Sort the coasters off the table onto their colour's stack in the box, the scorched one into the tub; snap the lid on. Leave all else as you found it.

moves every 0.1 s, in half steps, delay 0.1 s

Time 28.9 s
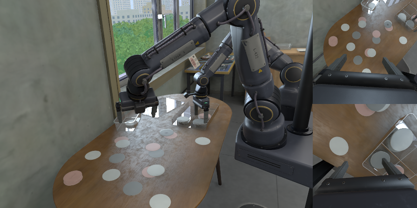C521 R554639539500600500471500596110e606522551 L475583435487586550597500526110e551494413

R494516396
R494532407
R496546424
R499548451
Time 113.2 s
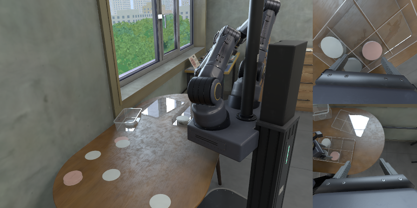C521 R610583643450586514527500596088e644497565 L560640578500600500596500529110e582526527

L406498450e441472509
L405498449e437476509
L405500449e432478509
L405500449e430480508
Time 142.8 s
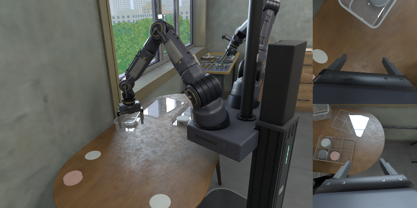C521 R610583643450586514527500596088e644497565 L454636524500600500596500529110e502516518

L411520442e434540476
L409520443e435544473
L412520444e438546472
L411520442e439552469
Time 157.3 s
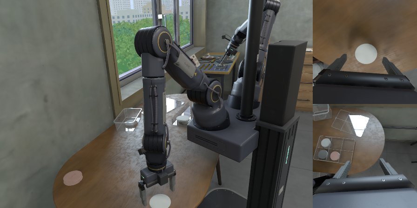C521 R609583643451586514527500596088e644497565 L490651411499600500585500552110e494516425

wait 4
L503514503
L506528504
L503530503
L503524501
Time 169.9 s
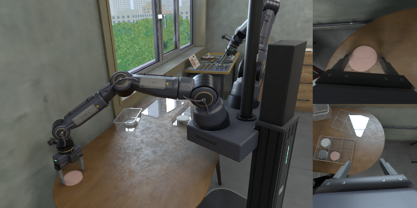C521 R609583643451586514527500596088e644497565 L395658455500600500555500584094e459563481

L502504499
hold
hold
L502504499502500499484
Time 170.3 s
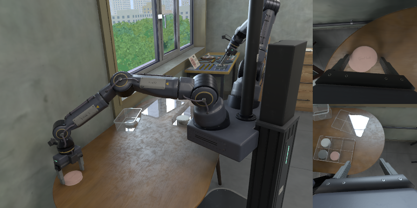C521 R609583643451586514527500596088e644497565 L394658455500600499555501584094e459563481

hold
hold
hold
hold
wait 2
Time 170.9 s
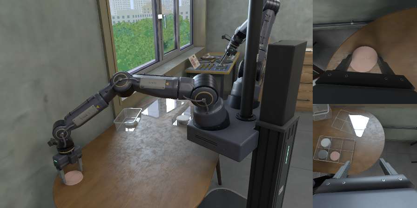C521 R609583643451586514527500596088e644497565 L394658455500600499555501584079e459563481

hold
L503504501
hold
hold
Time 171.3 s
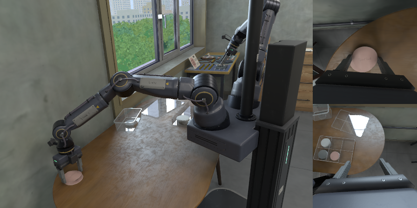C521 R609583643451586514527500596088e644497565 L394658455500600499555501584079e459563481

L506494504
L513484510
L530472520
L551468535500502500500
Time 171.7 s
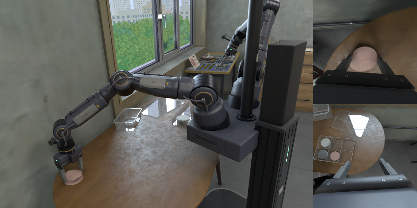C521 R609583643451586514527500596088e644497565 L395657456500600500555500584079e459561482

L569472551500504500500e531432563
L581480559500504500500
L586486562500506500500
L588488561500508500500
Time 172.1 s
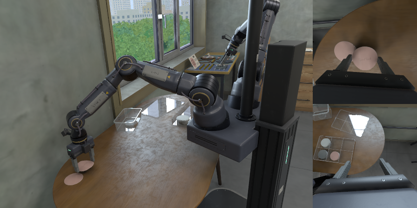C521 R609583643451586514527500596088e644497565 L409652466500600500557500582079e466546494

L589490563499510498500e546446548
L586488562499512498500e547452545
L586488562500512500500e549454540
L586490560502512499500e549456534
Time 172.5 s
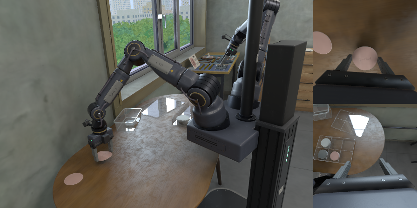C521 R609583643451586514527500596088e644497565 L428649480499600500563501578079e476533504

L586490562501512497500
L587488563499512498500
L586488562500512500500
L584490560500510500500
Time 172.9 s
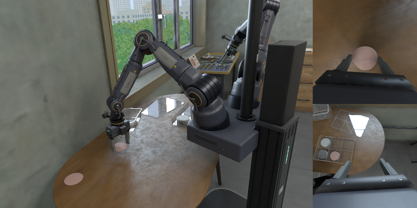C521 R609583643451586514527500596088e644497565 L447647494500600500570500572079e487523511

L584490560499510498500e560474534
L586490562501512497500e562478535
L584490560502512499500
L586490562500512500500
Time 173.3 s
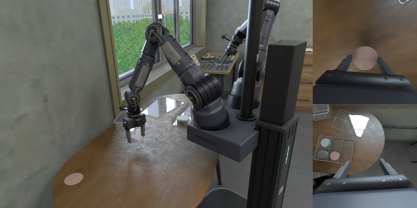C521 R610583643451586514527500596088e644497565 L466645507500600500575500566079e500517517

L586490560500512500500
L586490562500512500500
L584488562500512500500e586490529
L584488560501512497500e591494527
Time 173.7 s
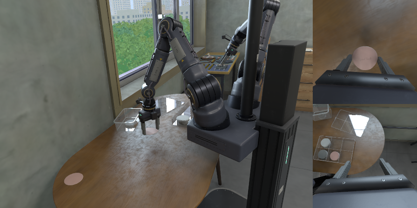C521 R610583643451586514527500596088e644497565 L485643521499600500581501558079e516512522

L586490562501512497500
L586490560500512500500
L586490562500512500500
L584492560502512499500
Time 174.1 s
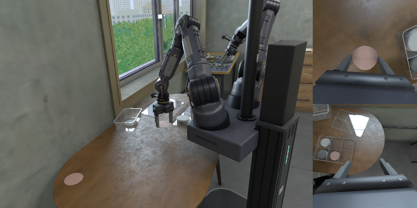C521 R610583643451586514527500596088e644497565 L504641535500600500586501551079e537512527

L586494562502512499500e591512501
L586494562502512499500e593518500
L584496560500512500500
L584498560499512498500
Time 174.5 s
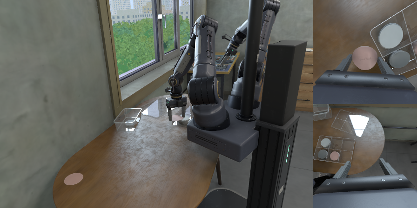C521 R610583643451586514527500596088e644497565 L522639549499600500590501543079e558514527

L584500560501510497500
L584498560502510499500e564526493
L584498560500510500500e564530493
L583498559502510499500e554532495
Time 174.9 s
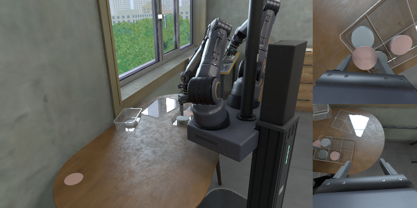C521 R609583643451586514527500596088e644497565 L541639563500600500594500535079e574519526

L586500562502508499500e550536494
L584504560502506499500e543540499
L574516552e534544508
L558528541e523544514
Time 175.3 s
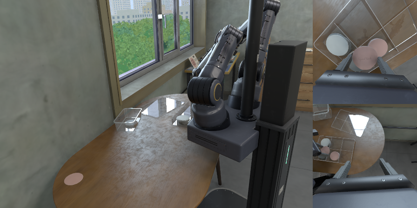C521 R610583643451586514527500596088e644497565 L560640577500600500596500529079e585527525

L533542523e512542519
L511550506e502536521
L502544499e499530518
L499528498500500500510
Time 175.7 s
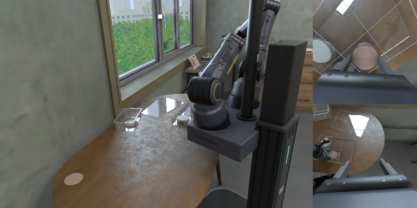C521 R610583643451586514527500596088e644497565 L569649582500600500596500529079e589537529

L499512498500500500500
hold
L499498498
hold
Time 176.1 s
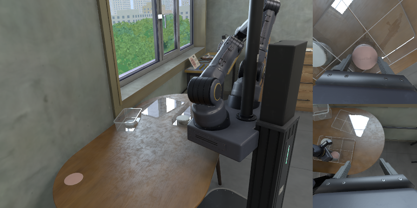C521 R610583643451586514527500596088e644497565 L569653583500600500596500529085e588539530

hold
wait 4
L498500496
hold
hold
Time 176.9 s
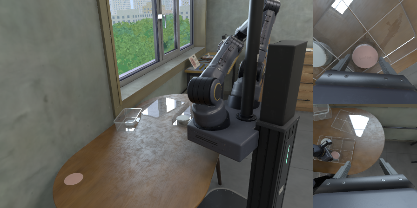C521 R610583643451586514527500596088e644497565 L568653583500600500596500529089e588539530

hold
L499482498
L498464496
L494448492
L483444485500500500522
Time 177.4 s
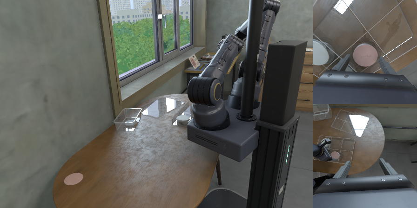C521 R610583643451586514527500596088e644497565 L568649582500600500596500529089e588536529

L458456468e486458482
L435472449e475456487
L422486437e464458496
L415494431e452460500
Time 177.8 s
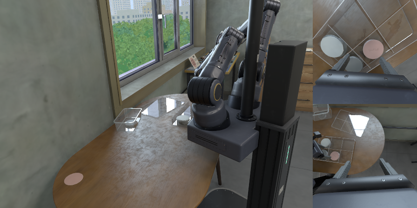C521 R610583643450586514527500596088e644497565 L560640576500600500596500529100e584527525

L415500431e446466505
L415500431e441468505
L415498431e435470505
L416498433e429472506
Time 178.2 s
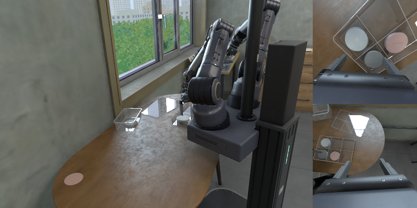C521 R610583643450586514527500596088e644497565 L541639562500600500596500529110e572518526

L416500433e422476504
L415502431e416478502
L415502431e412482498
L413502432e406484494
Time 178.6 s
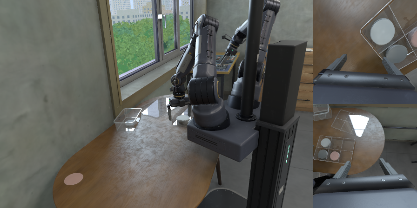C521 R610583643450586514527500596088e644497565 L525639549500600500596500529110e554512527

L413502432e405488490
L413504432e404492484
L416506433e406496478
L416504433e409500475
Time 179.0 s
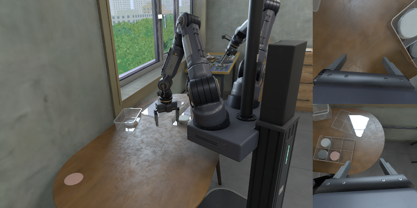C521 R610583643450586514527500596088e644497565 L503640533500600500596500529110e532509524

L418504432e416502470
L415506431e419506467
L413504432e424508464
L413504432e428510463
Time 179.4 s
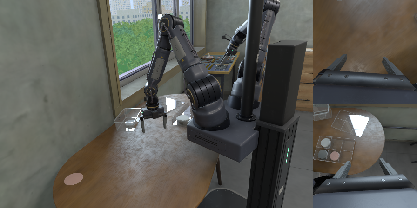C521 R610583643450586514527500596088e644497565 L485642518500600500596500529110e512510517

L418506432e435514464
L415506431e437518463
L415504431e442520464
L416504433e447522466
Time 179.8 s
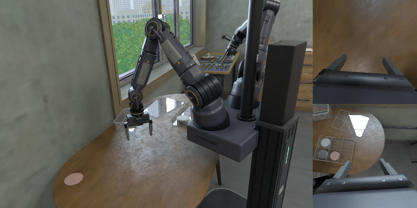C521 R610583643450586514527500596088e644497565 L466643504500600500596500529110e497513508

L416504433e449526465
L415504431e449530465
L416506433e452532468
L416506433e452536468
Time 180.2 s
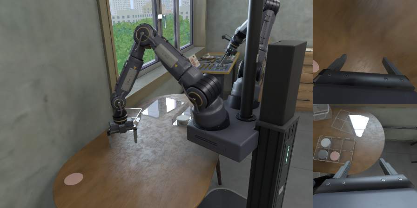C521 R609583643451586514527500596088e644497565 L447644489501600500596499529110e485518501

L417504435e454538467
L417504435501500502500e456540466
L416506433e457546464
L415504431e458552461
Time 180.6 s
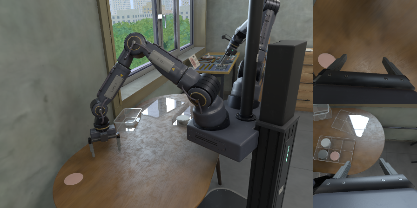C521 R609583643451586514527500596088e644497565 L428645475500600500596500529110e475527493

L418504432
L418504432
L420510438
L427514444
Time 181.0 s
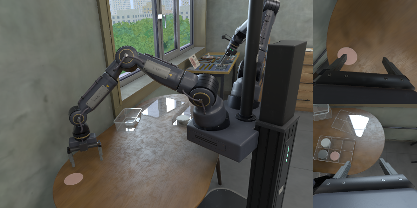C521 R609583643451586514527500596088e644497565 L409647460501600500596499529110e466539484

L449520461
L470524476
L487516490
hold
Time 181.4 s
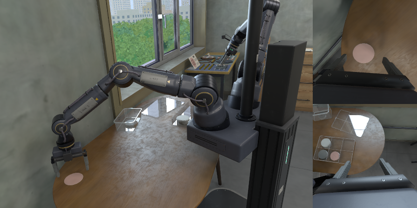C521 R609583643451586514527500596088e644497565 L397651451501600500596499529110e460552475

hold
hold
hold
hold
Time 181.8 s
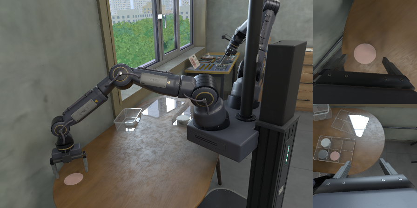C521 R609583643451586514527500596088e644497565 L397652451500600500596500529110e460553474

L503498501
hold
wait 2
L503512501
L501526502
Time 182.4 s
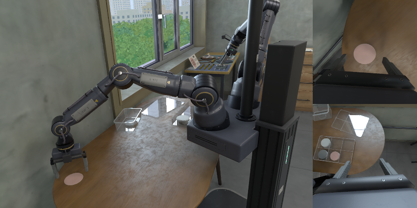C521 R609583643451586514527500596088e644497565 L397652451500600500596500529110e460553475

L500528500
L502522499
L503516501
L502510499
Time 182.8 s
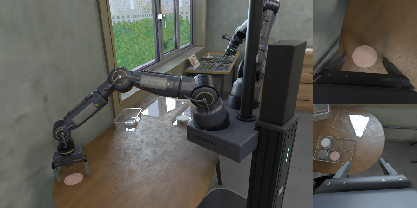C521 R609583643451586514527500596088e644497565 L397657452500600500596500529110e459557474

L502506499
L502504499
hold
hold
L502504499500500500468
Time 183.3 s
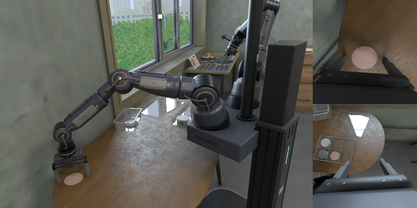C521 R609583643451586514527500596088e644497565 L397659452500600500596500529110e459558474

hold
hold
hold
hold
hold
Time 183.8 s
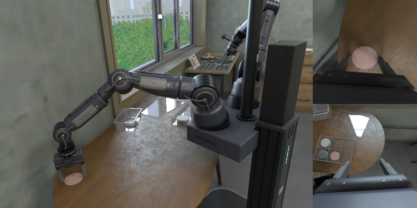C521 R609583643451586514527500596088e644497565 L397659452500600500596500529080e459558474

hold
hold
L505494502e500498511
L511484506
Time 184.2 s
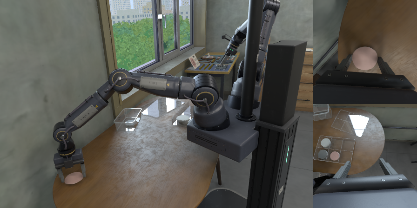C521 R609583643451586514527500596088e644497565 L397659452500600500596500529079e459558474

L528472521
L550466536
L566472550
L579480560
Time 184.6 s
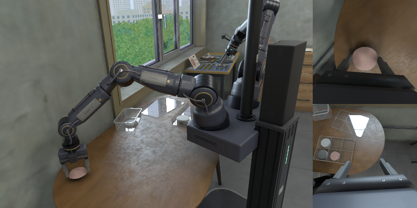C521 R609583643451586514527500596088e644497565 L403654456500600500596500529079e461549480

L585486564
L585488564e538444549
L585490564e540450548
L584490562e541454541
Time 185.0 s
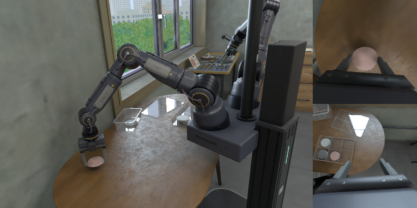C521 R609583643451586514527500596088e644497565 L421651470500600500596500529079e469534490

L584490560e541458537
L584488562e543460536
L585488564e545462535
L585490564e547468535
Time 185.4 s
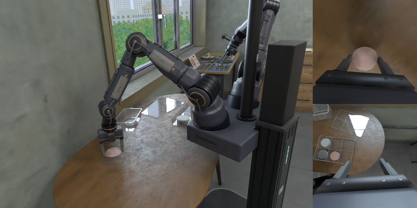C521 R609583643451586514527500596088e644497565 L439649484500600500596500529079e479524498

L585490564e550470538
L585490564
L584488562
L583490563
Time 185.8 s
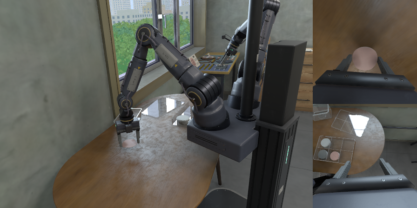C521 R609583643451586514527500596088e644497565 L455647496500600500596500529079e490517506

L583490563
L584490562e568484543
L582490561e572488544
L584490562e578490541
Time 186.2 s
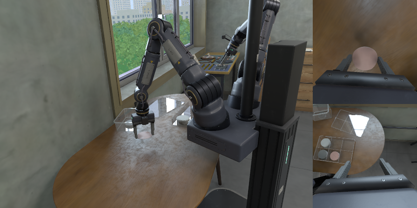C521 R609583643451586514527500596088e644497565 L476644512500600500596500529079e504512514

L585488564e584492536
L584490562e587494533
L582490561e592498529
L583490563e599502524
